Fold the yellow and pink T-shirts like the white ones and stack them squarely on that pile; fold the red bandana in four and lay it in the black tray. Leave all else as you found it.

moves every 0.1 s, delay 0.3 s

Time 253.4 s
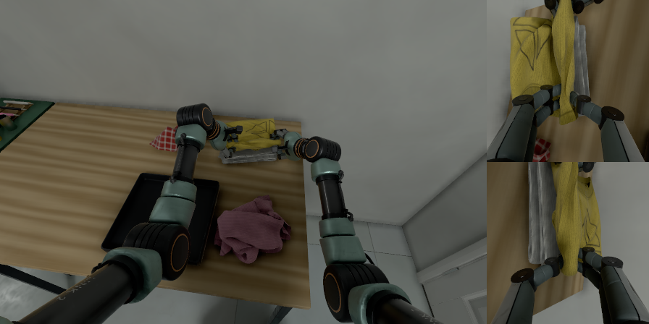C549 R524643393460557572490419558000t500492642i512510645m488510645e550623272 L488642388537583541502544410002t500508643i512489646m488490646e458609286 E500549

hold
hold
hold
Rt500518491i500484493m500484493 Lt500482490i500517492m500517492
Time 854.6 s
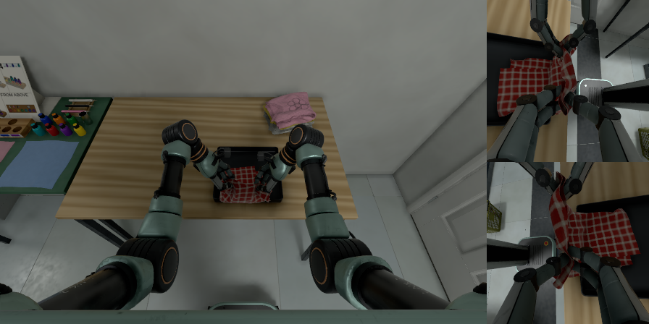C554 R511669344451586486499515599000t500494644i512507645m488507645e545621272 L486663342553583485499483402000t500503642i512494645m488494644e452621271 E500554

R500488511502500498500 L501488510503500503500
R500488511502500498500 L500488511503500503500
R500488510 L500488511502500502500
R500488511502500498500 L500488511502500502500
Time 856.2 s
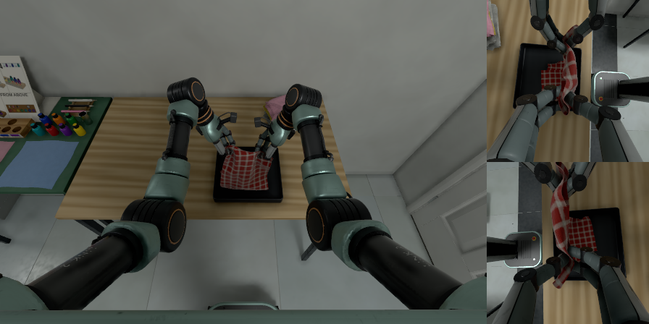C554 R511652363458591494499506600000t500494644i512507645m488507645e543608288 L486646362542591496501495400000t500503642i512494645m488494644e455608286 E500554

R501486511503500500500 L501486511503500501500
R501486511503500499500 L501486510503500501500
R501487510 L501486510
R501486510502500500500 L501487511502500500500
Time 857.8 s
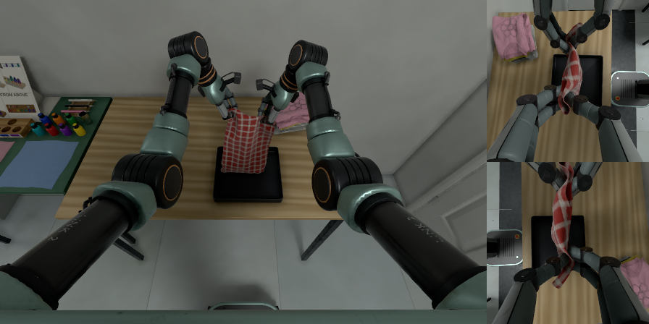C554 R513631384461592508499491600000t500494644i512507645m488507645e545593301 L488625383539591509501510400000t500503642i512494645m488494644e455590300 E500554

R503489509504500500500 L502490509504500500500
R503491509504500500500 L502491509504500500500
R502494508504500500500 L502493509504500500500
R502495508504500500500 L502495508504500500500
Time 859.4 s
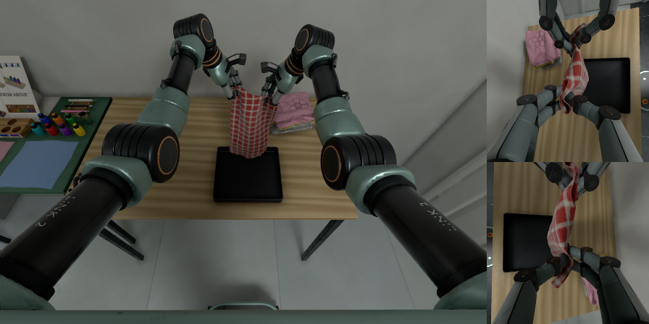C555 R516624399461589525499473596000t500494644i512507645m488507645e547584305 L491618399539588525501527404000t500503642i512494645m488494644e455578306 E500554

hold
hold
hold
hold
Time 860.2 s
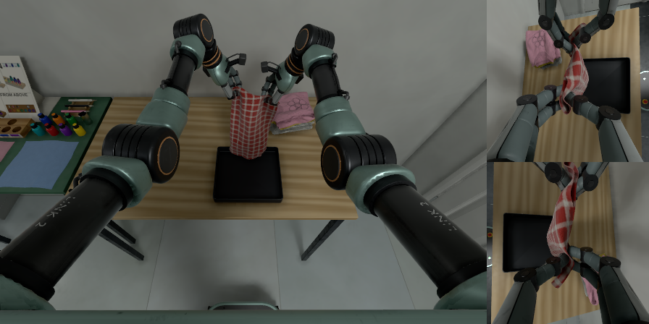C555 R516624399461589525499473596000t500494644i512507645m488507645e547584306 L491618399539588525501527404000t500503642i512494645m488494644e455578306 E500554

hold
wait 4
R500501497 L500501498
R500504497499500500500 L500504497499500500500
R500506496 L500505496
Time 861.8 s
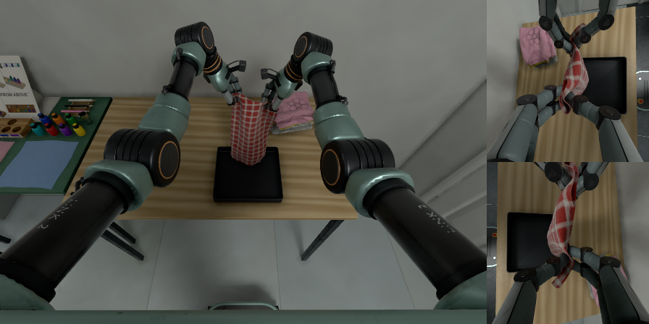C555 R516628396461590521499477597000t500494644i512507645m488507645e547586305 L492623396539589522501524403000t500503642i512494645m488494644e455580305 E500554

R499506490497500500500 L499507490497500500500
R499507490497500500500 L499506490497500500500
R499507490497500500500 L499507490497500500500
R499507489 L499508489497500500500
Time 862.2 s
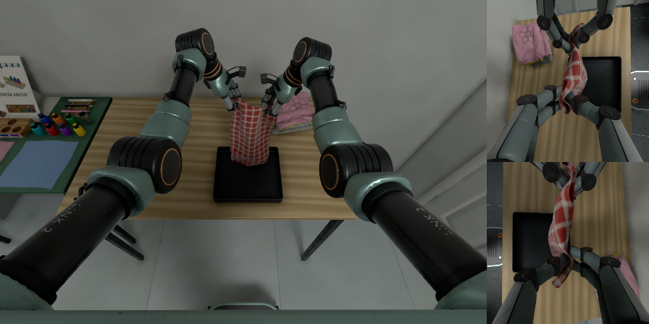C554 R516631393461590517499481598000t500494644i512507645m488507645e547588304 L491626393539590519501520402000t500503642i512494645m488494644e455584303 E500554

R499507489498500500500 L499507489498500500500
R499507489497500500500 L499507489498500500500
R499507489497500500500 L499507489498500500500
R499508490498500500500 L499508489498500500500
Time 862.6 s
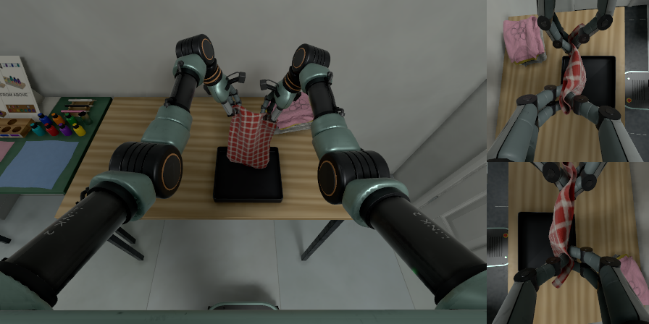C555 R516635390461591514499484599000t500494644i512507645m488507645e547591302 L491629389539591515501516401000t500503642i512494645m488494644e455586302 E500554

R499508490498500500500 L499508489498500500500
R499508489498500500500 L498507489497500500500
R499508488498500500500 L498508488497500500500
R499507488498500500500 L498508488498500500500
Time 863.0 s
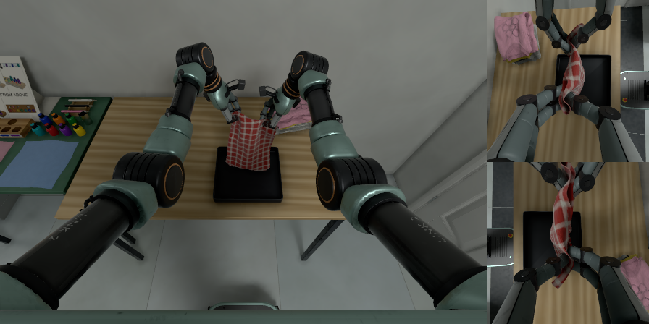C554 R515639386461591511499488599000t500494644i512507645m488507645e546594300 L491633386539591512501513401000t500503642i512494645m488494644e456590300 E500554

R499508488497500500500 L499508488498500500500
R499508489 L499508488498500500500
R499509488498500500500 L499508488498500500500
R499509488498500500500 L498509488498500500500
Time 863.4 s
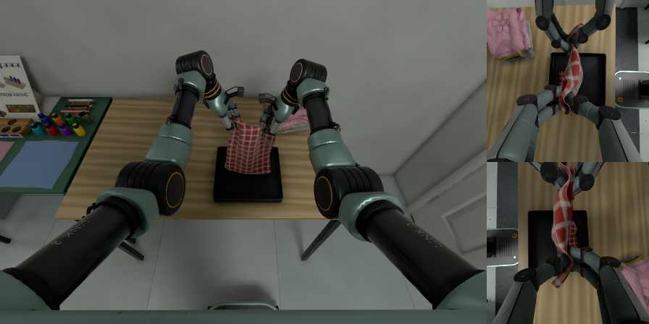C554 R515642382461592508499491600000t500494644i512507645m488507645e546597298 L490637381539591509501509400000t500503642i512494645m488494644e456594298 E500554

R499507489498500500500 L498508489498500500500
R499504492 L498505492
L499501496
R500499498
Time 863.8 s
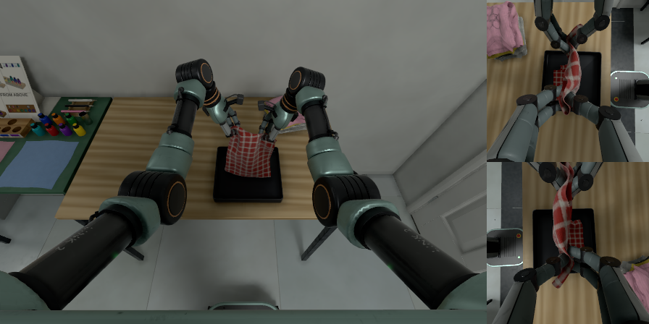C554 R514647377461592505499494600000t500494644i512507645m488507645e545601295 L490641377540592506501506400000t500503642i512494645m488494644e456598295 E500554

hold
hold
hold
hold
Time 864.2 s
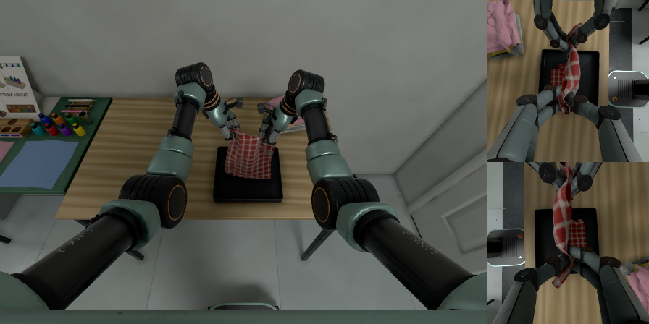C554 R514647376461592504499495600000t500494644i512507645m488507645e545602294 L490642376540592505501505400000t500503642i512494645m488494644e456599294 E500554

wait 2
R499503495499500500500 L499503494499500500500
R498507490498500499500 L498507490498500500500
R497509488498500499500 L498508488498500500500
R497508488498500500500 L498508488498500500500
R498508488498500500500 L498508488497500500500
R498508489498500500500 L498509489
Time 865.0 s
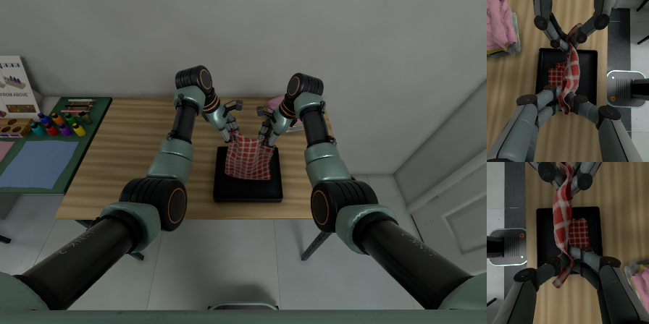C555 R514650374461592503499497600000t500494644i512507645m488507645e545603293 L489644374540592504501504400000t500503642i512494645m488494644e456601293 E500554

R498508489497500500500 L498508489498500500500
R498508489 L498508489498500500500
R498508489498500500500 L498508489498500500500
R498508489498500500500 L498508489498500500500
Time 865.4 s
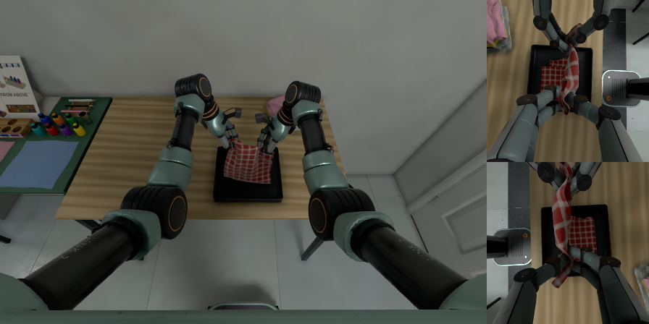C554 R513653370461592500499499600000t500494644i512507645m488507645e544606291 L489647370540592501501501400000t500503642i512494645m488494644e456604290 E500554

R498508489498500500500 L498508489498500500500
R499508489498500501500 L498509488498500500500
R499508488498500501500 L498508488498500500500
R499508488498500500500t500508496 L498508488497500500500
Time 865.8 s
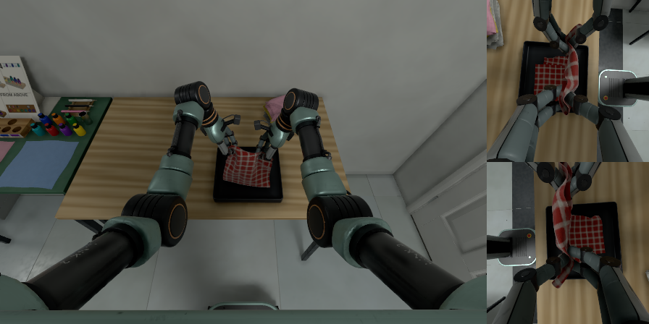C554 R512657366461592497500503600000t500494644i512507645m488507645e543608288 L488652365540592498501497400000t500503642i512494645m488494644e456607288 E500554

R498508487498499500500 L498508488
R498509487497500501500 L498509487498500500500
R498509487497500501500 L499509487497500499500
R499508488 L499507488
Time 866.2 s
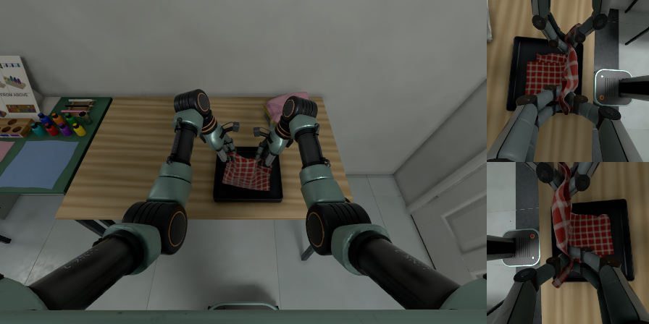C554 R512661362461592495500506600000t500494644i512507645m488507645e543611285 L487655361540592495501494400000t500503642i512494645m488494644e456609285 E500554

R498507490499500500500 L498508490498500499500
R498506492499500500500 L498507492
R499506494 L499506495499500500500
R499507496 L499506496
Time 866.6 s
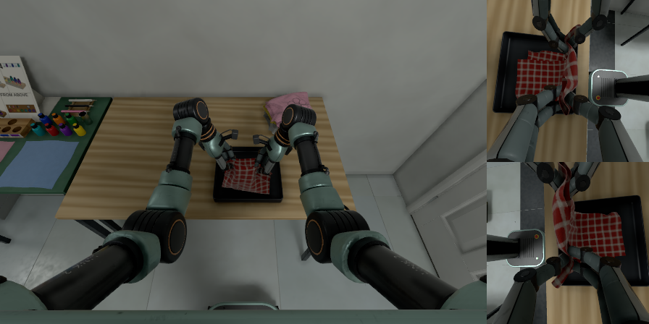C554 R511665357460591491499509600000t500494644i512507645m488507645e543613283 L486659356541591492501491400000t500503642i512494645m488494644e455612282 E500554

R499505499 L499505499
R499504501 L499505501501500500500m500516492
R499503503501500501500 L499503504
R499504503502500500500 L499503505502500500500
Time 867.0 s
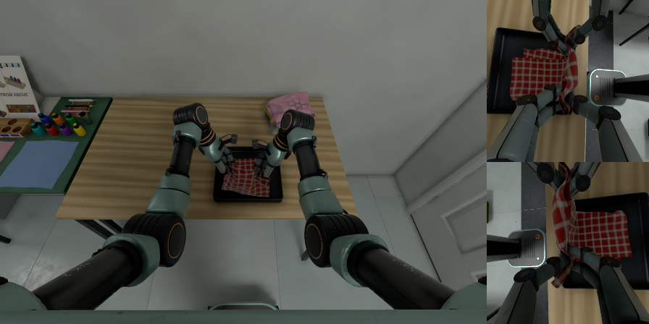C554 R511668355460591490499510599000t500494644i512507645m488507645e543614281 L486662355541591491501490401000t500503642i512494645m488494644e455613280 E500554

R500503503502500500500 L499503505502500500500
R500503503502500500500 L499503504502500500500
R500501502 L499501502
hold
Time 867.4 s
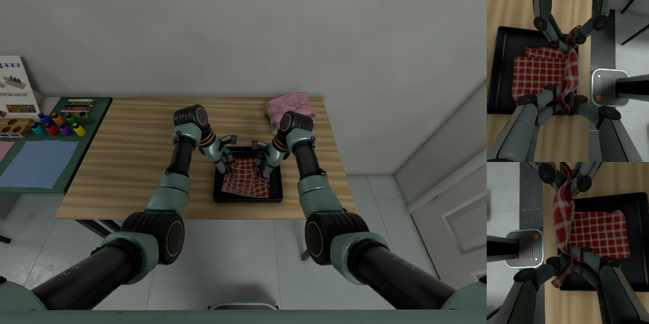C554 R510670357460591492499509600000t500494644i512507645m488507645e543613282 L486665357541591492501491400000t500503642i512494645m488494644e454613281 E500554

L500498500501499500500
hold
hold
L500499498
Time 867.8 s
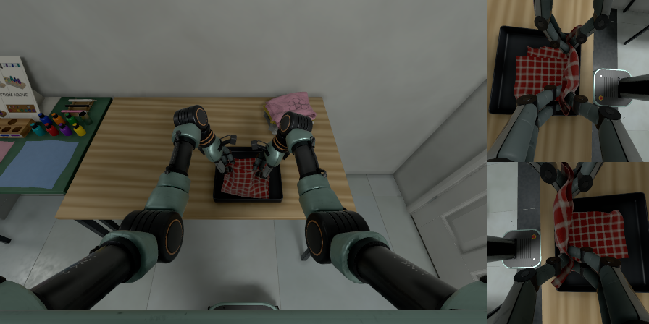C554 R510671358460591493499508600000t500494644i512507645m488507645e543613282 L485665358541591493501492400000t500503642i512494645m488494644e454612282 E500554

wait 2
R500500502502500500500 L500500502501500500500
R500501505503500500500 L500501506503500500500
R500501507504500499500 L500501509504500501500
R501500508504500499500 L500501510504500501500
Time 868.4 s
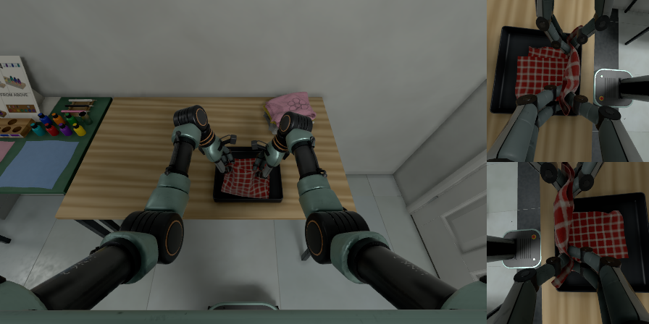C554 R510671358460591493499507600000t500494644i512507645m488507645e543613282 L485665358541591494501493400000t500503642i512494645m488494644e454613282 E500554

R500500509505500499500 L500501510504500501500
R500500509505500499500 L500501510505500501500
R500501508505500500500 L500501510505500501500
R500501509505500500500 L500501511505500500500
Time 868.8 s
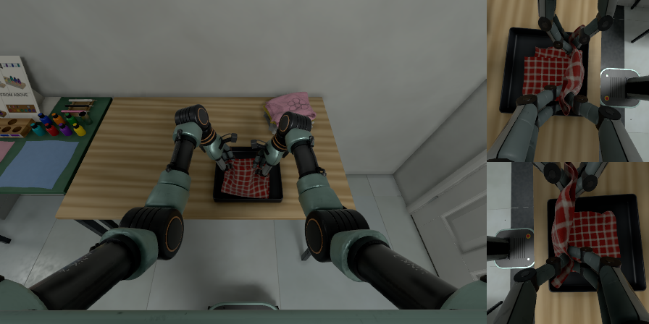C554 R510672361460592498499502600000t500494644i512507645m488507645e543613283 L486666362540592499501498400000t500503642i512494645m488494644e454612283 E500554

R500502508504500500500 L499502511505500500500
R500503508505500500500 L499503510505500500500
R500504508505500500500 L500504510505500500500
R500504508506500500500 L500505510506500500500
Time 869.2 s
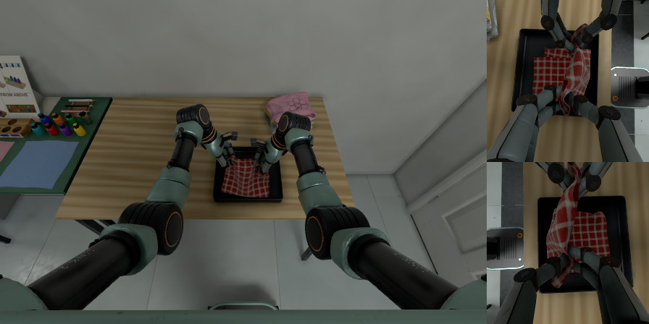C554 R510673366461592504499495600000t500494644i512507645m488507645e543612284 L485667368539592505501505400000t500503642i512494645m488494644e454610285 E500554

R500504508506501500500 L500505509506500500500
R501505507506501500500 L500506509506500500500
R501505507506500500500 L500506509506500500500
R500505507506500500500 L500506508506500500500
